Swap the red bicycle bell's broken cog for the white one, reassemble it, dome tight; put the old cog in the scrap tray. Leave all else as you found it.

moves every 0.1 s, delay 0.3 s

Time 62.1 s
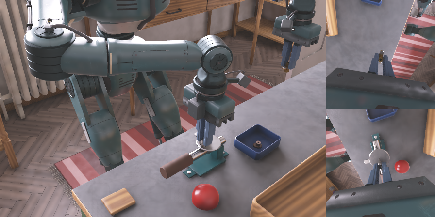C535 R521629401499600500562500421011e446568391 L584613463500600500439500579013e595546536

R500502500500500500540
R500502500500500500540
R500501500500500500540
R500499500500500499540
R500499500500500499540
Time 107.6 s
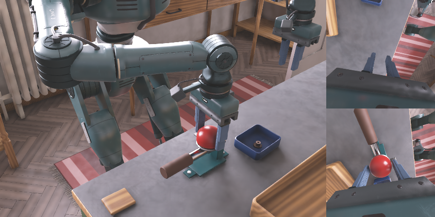C535 R524629403500600500448500585069e449573392 L584613462500600500439500579030e595546536

R500499500
R500493500
R500485500
R500479500
R498477501
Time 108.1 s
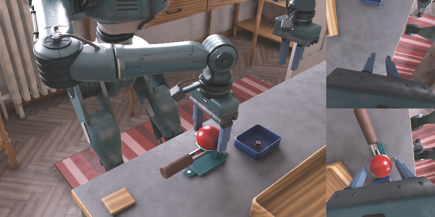C535 R524629403500600500448500585080e449573392 L584613462500600500439500579030e595546536

R489475505
R478472509
R468476513e474488493
R463480515e471490494
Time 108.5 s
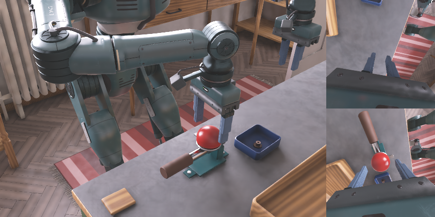C535 R524621403500600500448500585080e449569391 L584613462500600500439500579030e595546536

R469486513e476494496
R478491509e484495498
R489496505
R497499502
